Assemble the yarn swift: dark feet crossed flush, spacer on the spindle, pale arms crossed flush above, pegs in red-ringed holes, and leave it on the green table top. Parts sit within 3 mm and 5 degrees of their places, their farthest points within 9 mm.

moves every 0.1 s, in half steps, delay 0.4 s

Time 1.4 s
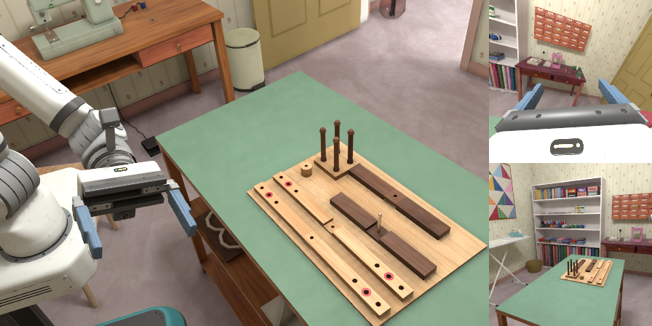C541 R452602336548507412419465453110e359536409

hold
B503500502
B511500508
B522500517
B532501528
B541501537
R502500501 B547501545
B551502550
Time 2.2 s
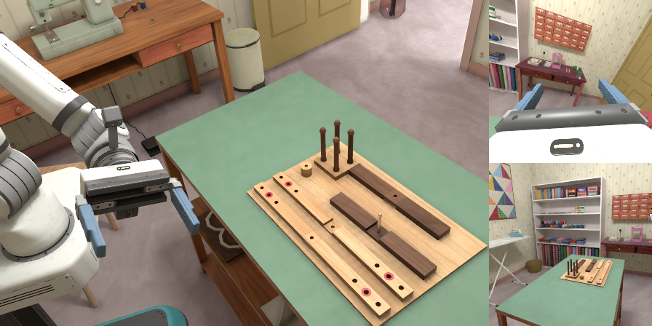C541 R455602337548507413419466453110e360536410

B550502553
B546503552
B539503546
R498500501 B530504537
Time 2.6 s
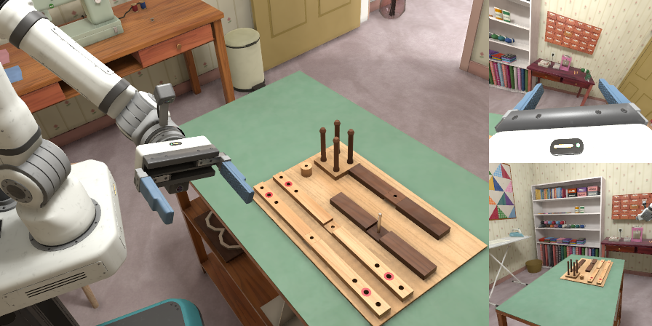C541 R475602350554507416422466448110e374536416

B520504525
hold
R497498497
R494498495
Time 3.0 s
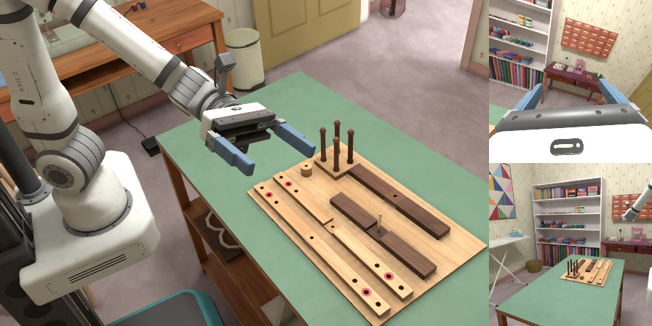C541 R498602369562507422428465440110e392536424

hold
hold
hold
B500500500
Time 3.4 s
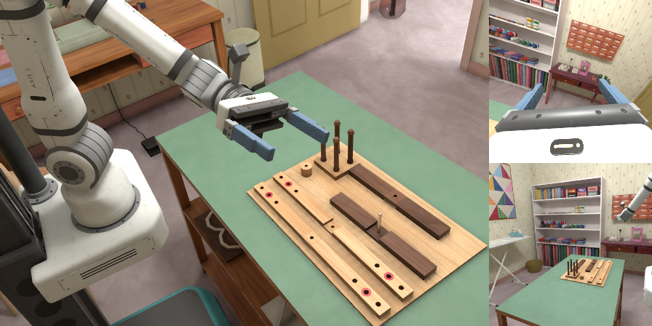C541 R503602374564507424430466438110e396536427

R500500500502500499500
R504502499505502496500
R507506494514506490500
R512512490522510483500
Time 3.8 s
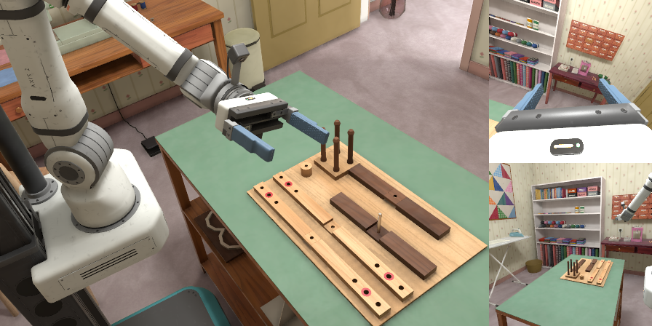C541 R503602374564507424430465438110e396536427

R518520489533514476500
R521524488541520467500
R526532488549526461500
R531538491556530455500
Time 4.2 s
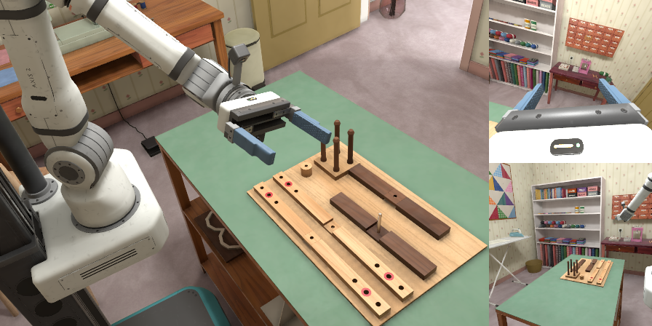C541 R503602374563508423428470437110e397536427

R534546494562534447500
R535552500566540441500
R540562507569546436500
R544566516570552434500
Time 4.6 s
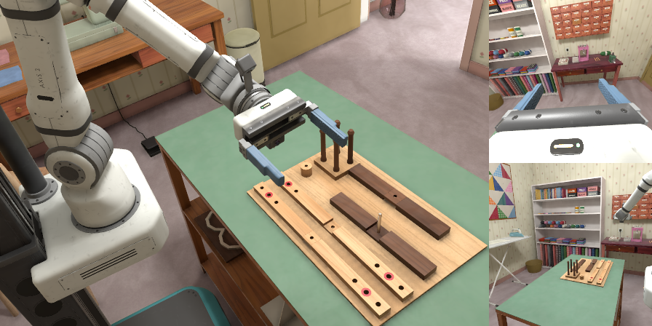C541 R508608371554519418416509447110e404537426

R549572525571558429500
R552576535571562429500
R554578543571566429500
R556578550568570432500
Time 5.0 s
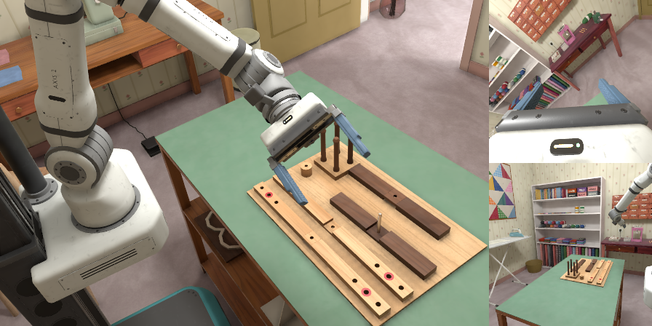C541 R516619371542537417422561488110e417540426

R556576557567574435500
R556574565564574440500
R557570567559572445500
R555564567555570453500
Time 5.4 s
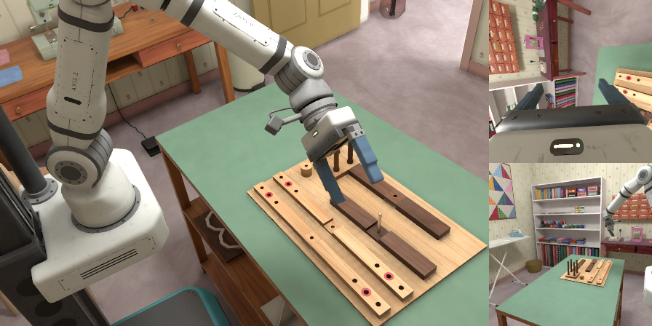C541 R526635379530560426468580551110e431545426

R552558564550566458500
R547550561546562464500
R541542555539554470500
R537534548535546475500
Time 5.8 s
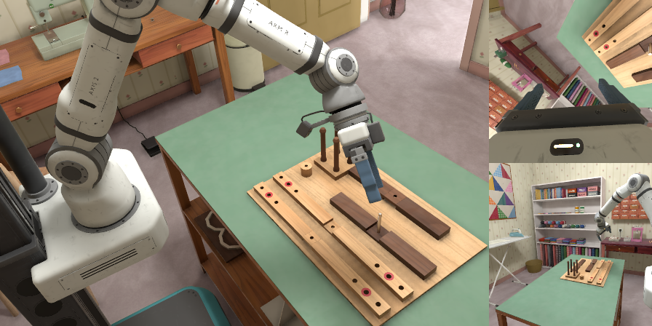C541 R538649392524578442531551580110e444552427

R530526539528538481500
R522518531519528486500
R514510519512518492500
R507506508507508496500
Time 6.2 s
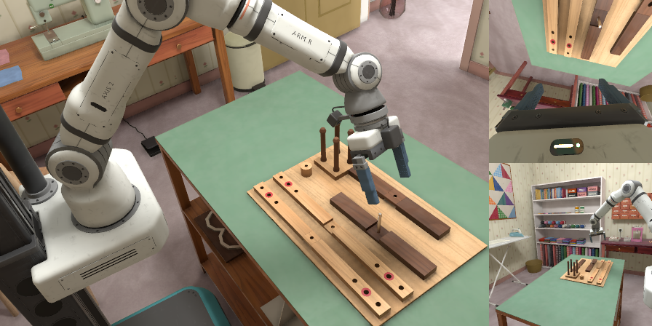C541 R547659404522588457571515568110e454559428

hold
R498500501
hold
hold
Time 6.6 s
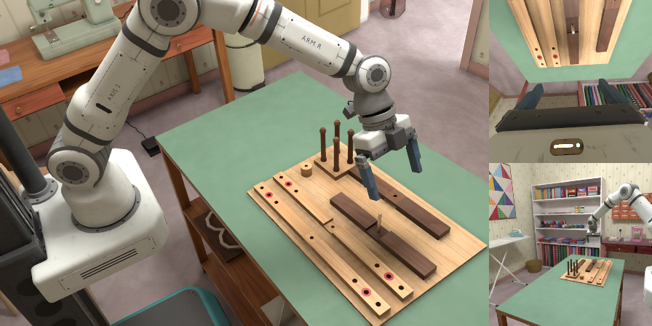C541 R551663409523591465584501555110e458563429

R499500498
R499508498e500510500
R500522500e500524500
R500538500e500540500
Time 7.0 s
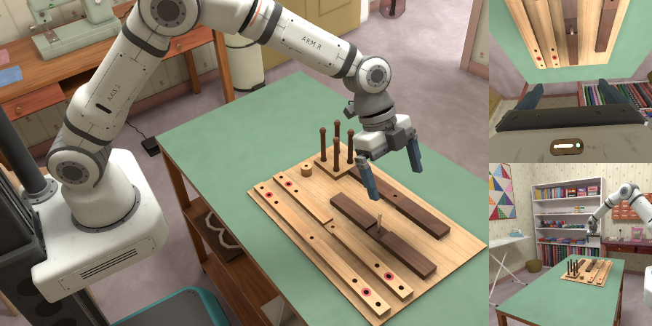C541 R551663409523591465584500555110e458563429

R500550500e502548501
R500560500e504552501
R500554500e504550501
R500548500e502546501
R500540500e498542501
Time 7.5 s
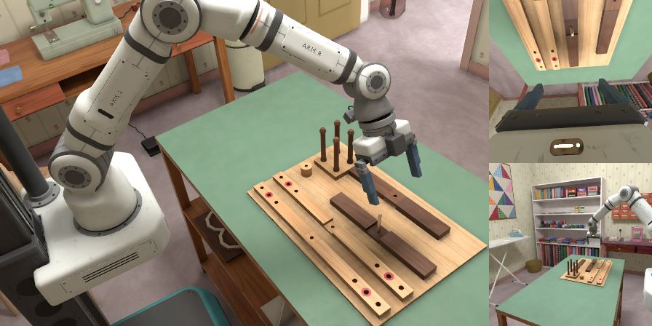C541 R551667409523591465584500555110e458567429

R498542501e500544500
R500544500e498544501
R500544500e500544500
R500540500e500542500
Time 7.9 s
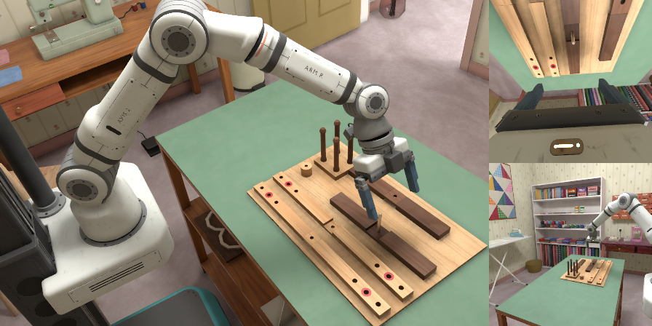C541 R551678409523591465584500555110e458577429

R500536500e498540501
R500528500e494538500
hold
hold
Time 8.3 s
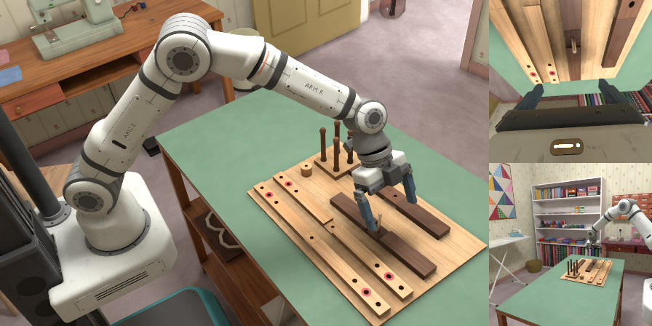C541 R551687409523591465584500555110e458586429

hold
hold
hold
hold
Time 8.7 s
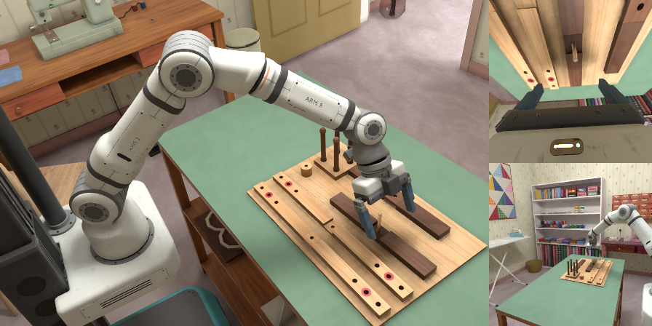C541 R551693409523591465584500555110e458593429

R498502501500500500460
R500502500500500500460
R500500500500500500460
R500498500500500500460
R500500500500500500464
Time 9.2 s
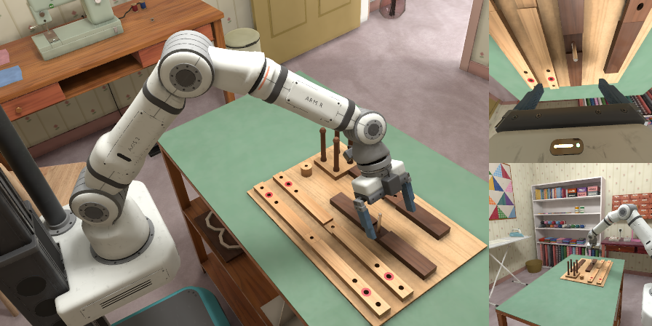C541 R551693409523591465584500555110e458593429

R500500500
hold
hold
hold
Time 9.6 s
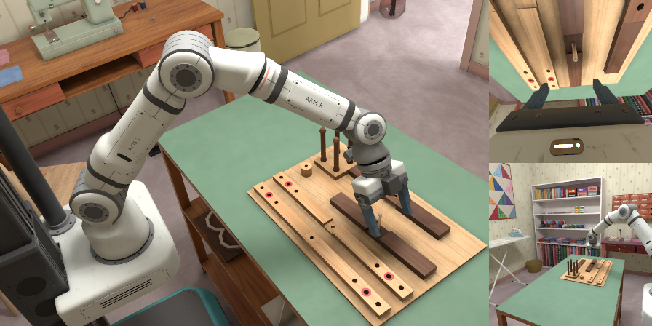C541 R551693409523591465584500555083e458593429

hold
R500508500
R503524503
R506544507
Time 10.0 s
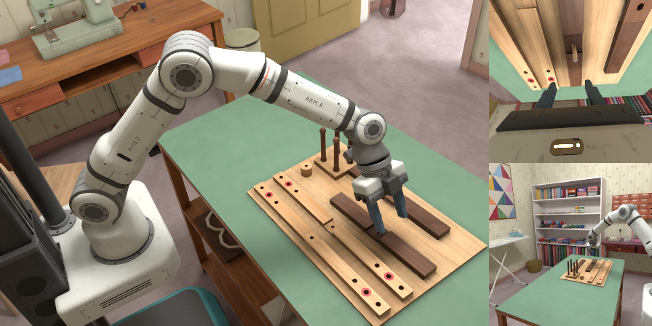C541 R551693409523591465584500555056e458593429

R509558508
R507564508498500501500
R507564508
R506558507499498498500
R503548503
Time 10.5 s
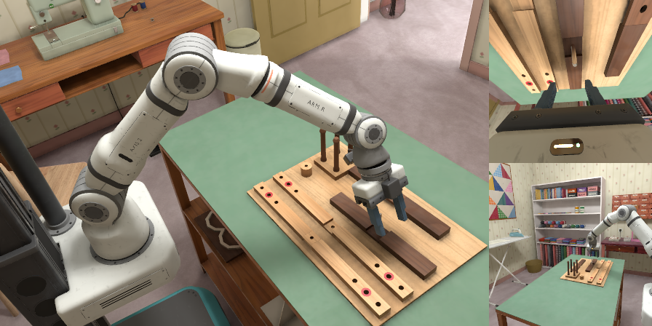C541 R552697410523591465584500555056e460595429

R500532500
hold
hold
hold
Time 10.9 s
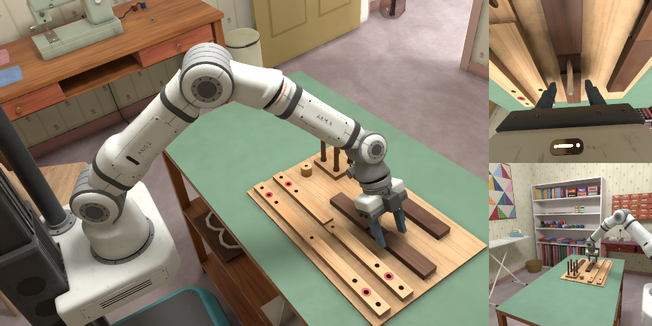C541 R554710411523591465583500555056e466601430

hold
R500500500500500500469
hold
hold
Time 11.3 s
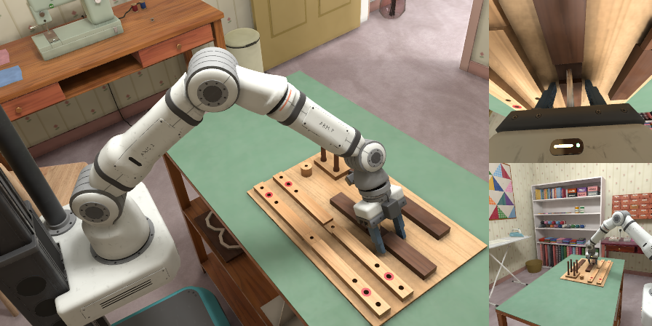C541 R554714411524591465583500556056e467603430

hold
hold
hold
hold
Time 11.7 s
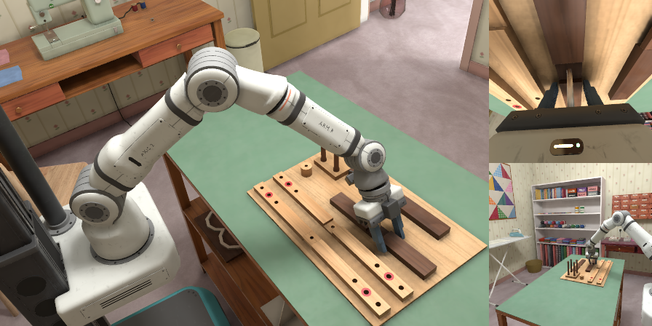C541 R554714411524591465583500556045e467603430

hold
R500480500
R500458500
R500430500
R500414500
R500404500
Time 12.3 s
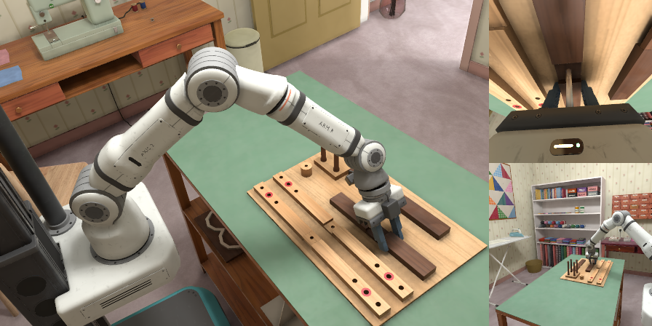C541 R554714411524591465583500556039e467603430

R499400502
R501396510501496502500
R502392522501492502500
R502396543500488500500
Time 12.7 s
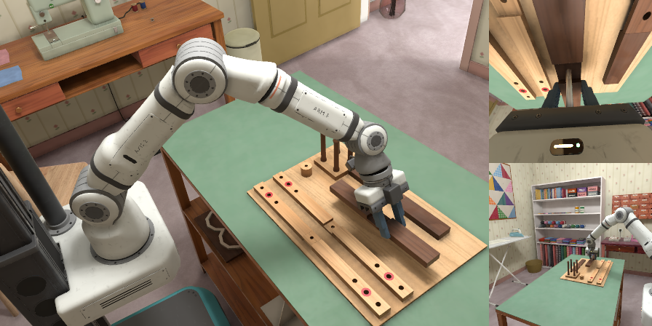C541 R554700411524590465583500556039e462598430

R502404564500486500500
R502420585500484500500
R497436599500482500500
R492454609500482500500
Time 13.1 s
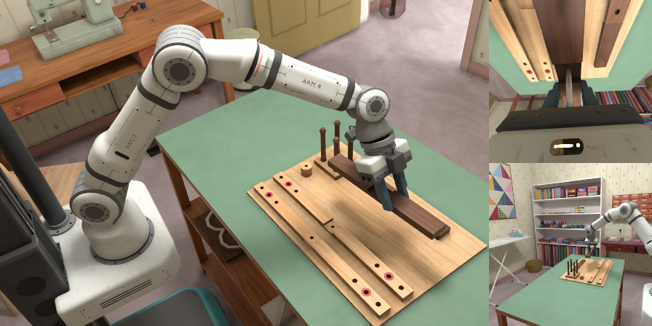C541 R554679414525591466581500559039e455590431

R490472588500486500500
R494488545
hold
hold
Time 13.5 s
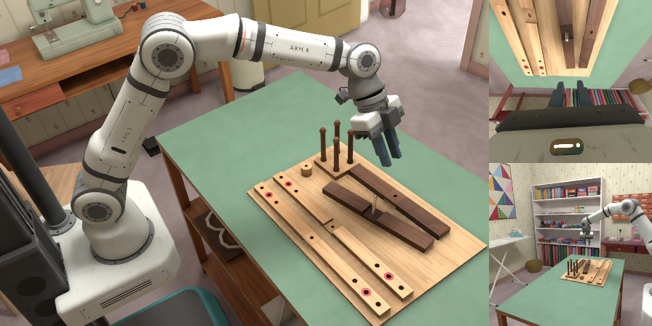C541 R554664432529591469574500568025e449586436

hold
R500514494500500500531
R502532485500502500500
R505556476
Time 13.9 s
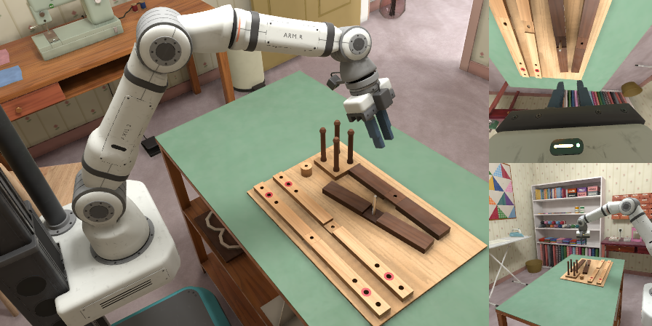C541 R553661441530591470570500571025e447585440

R508572469500504500500
R508588462500504500500
R509592458500504500500
R507588460500504500500
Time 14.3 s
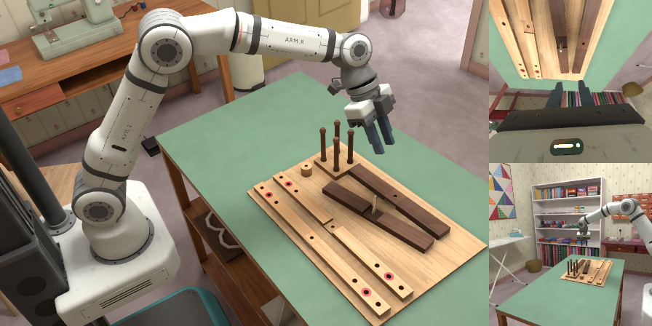C541 R553665439530591470571500570035e448585440

R505576467
R503556476500502500500
R503538482
R502518491
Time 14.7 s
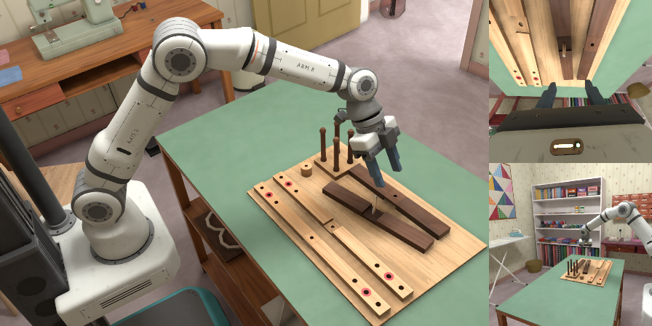C541 R555682431529591469573500569056e453590438

hold
hold
hold
hold
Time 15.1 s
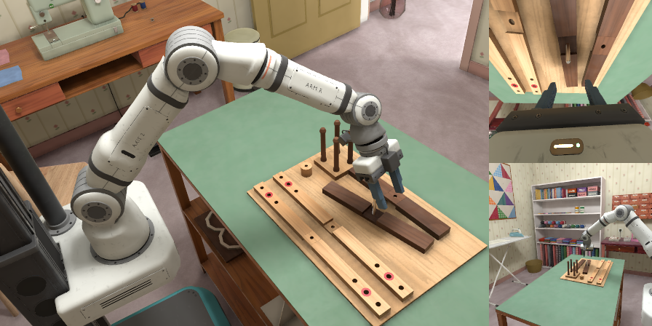C541 R556693426528591469574500568056e458594436

R500516500
R500534500
R500554500
R501558502
R499562502
R499558502
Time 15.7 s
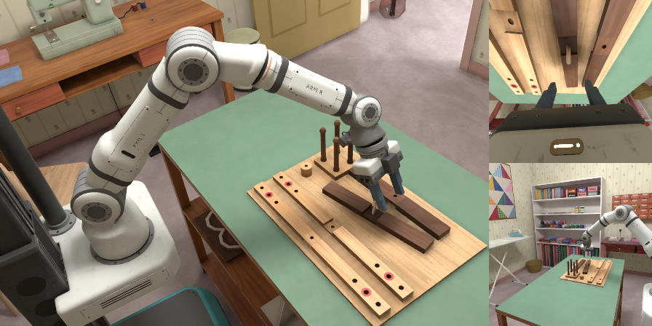C541 R556693426528591469574500568056e459595436

R498548501
R500534500
R500518500
R500506500
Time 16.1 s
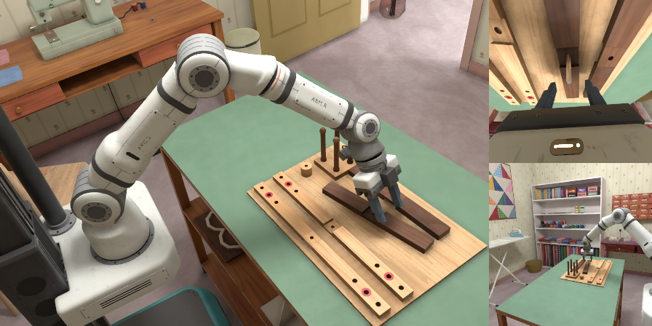C541 R556706427528591469574500568056e463599437

hold
hold
hold
R500500500500500500469
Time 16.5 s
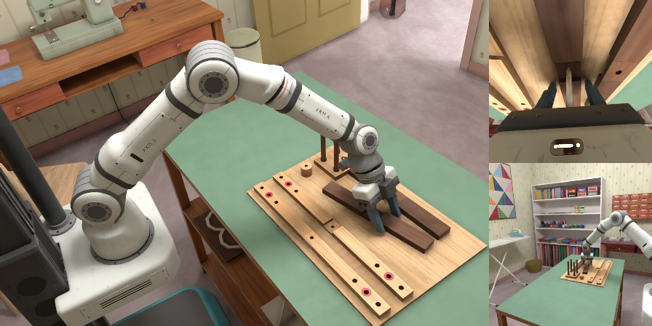C541 R556713427528591469574500568056e466603437

hold
hold
hold
hold
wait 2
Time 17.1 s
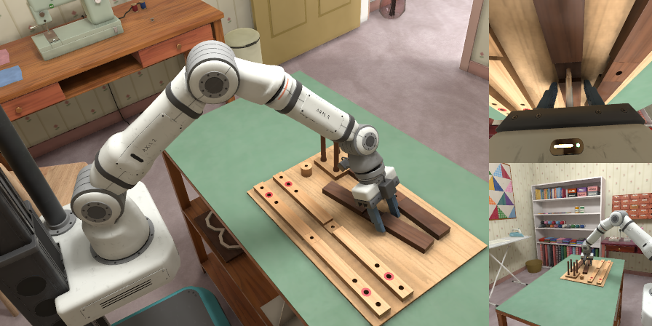C541 R556714427528591469574500568047e467603437

hold
R500480500
R500458500
R500430500
R499414502
R502398514500496500500
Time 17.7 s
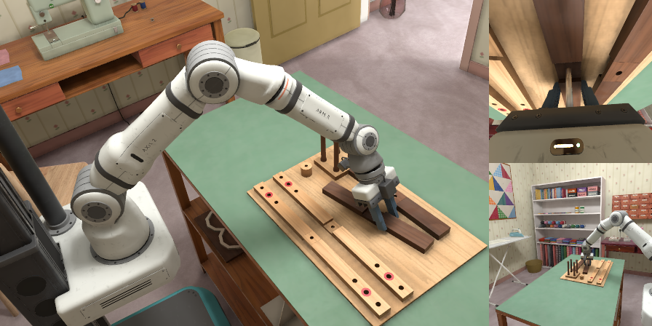C541 R556713427528591469574500568039e467603437

R501392527500492500500
R503396547500488500500
R500404565500486500500
R497418582500486500500
